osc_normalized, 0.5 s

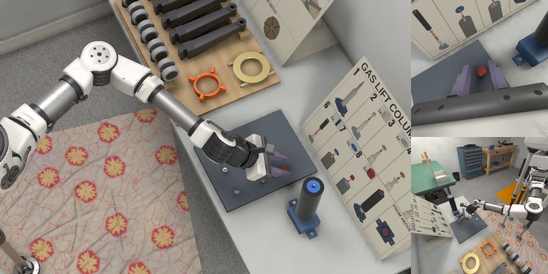R 861 -294 51, 66 -37 -66, -49 -87 0, 34. Base. Camera 285 -809 1682, 25 38 -89, 82 -57 -1

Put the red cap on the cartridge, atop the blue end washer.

[0.017, -0.010, -0.116, 0.000, 0.000, 0.000, 0.38, 0.000, 0.000, 0.000]
